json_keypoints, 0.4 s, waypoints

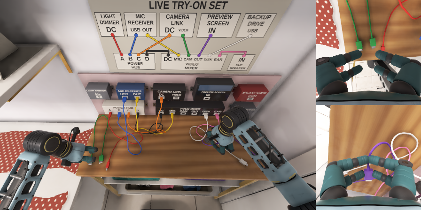R 412 -271 69, 2 -4 -100, 92 40 0, 0, tips 19 -5 108, 19 7 108, -19 15 108, -19 -15 108. L 348 302 82, 17 -16 -97, -3 -99 16, 24, tips 19 21 110, 19 -20 109, -19 -20 109, -19 20 109. Base. Head 0 49. Camera 130 0 670, 66 0 -75, 0 -100 0
{"right": {"points": [409.6, -266.7, 189.0, 402.5, -275.0, 69.1, 420.8, -267.1, 69.1], "thumb": [18.6, -5.1, 108.5], "index": [18.6, 6.6, 108.5], "middle": [-18.6, 14.9, 108.1], "ring": [-18.6, -14.9, 108.2]}, "left": {"points": [327.9, 320.6, 198.9, 347.1, 279.6, 85.6, 348.5, 323.5, 78.7], "thumb": [18.6, 20.6, 109.6], "index": [18.6, -20.1, 109.3], "middle": [-18.6, -20.2, 109.1], "ring": [-18.6, 20.4, 108.8]}, "base": [0.0, 0.0, 0.000], "head": [0.001, 0.848]}

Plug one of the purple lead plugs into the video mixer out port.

{"right": {"points": [427.0, -218.1, 192.2, 424.9, -228.5, 72.3, 436.5, -212.3, 72.3], "thumb": [18.6, 4.1, 100.7], "index": [18.6, -7.9, 95.7], "middle": [-18.6, 0.8, 97.2], "ring": [-18.6, -0.3, 96.9]}, "left": {"points": [328.0, 320.7, 198.9, 347.2, 279.6, 85.6, 348.5, 323.4, 78.6], "thumb": [18.6, 21.1, 109.0], "index": [18.6, -20.1, 109.4], "middle": [-18.6, -20.0, 109.1], "ring": [-18.6, 20.4, 108.7]}, "base": [-0.1, 0.0, 0.000]}
